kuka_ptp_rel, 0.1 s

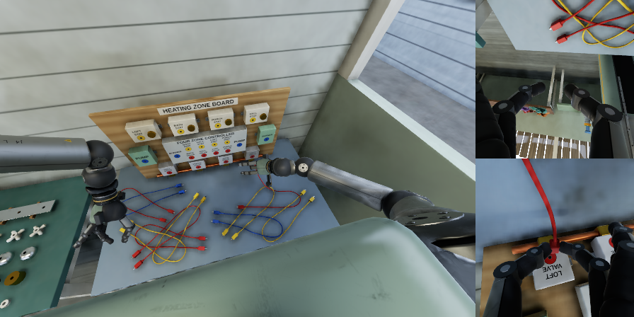R joints 15 52 -44 106 -24 -37 -8, 561 -225 73, 61 23 -76, -13 97 19, 6, tips 0 -13 143, 23 78 145, 0 12 145, -23 88 141. L joints 110 39 -146 109 -71 28 -131, 323 351 183, -57 15 -80, -14 -99 -8, 25, tips 0 22 145, 23 -102 130, 0 -21 146, -23 -102 130. Torso joints 855. Base. Camera 126 -18 773, 58 -15 -80, -24 -97 0

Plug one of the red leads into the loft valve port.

R: PTP_REL {A1 1.06, A2 -0.71, A3 0.16, A4 -1.20, A5 -1.18, A6 -0.05, A7 0.31}
R: GRIP(0.0)
L: GRIP(25.6)
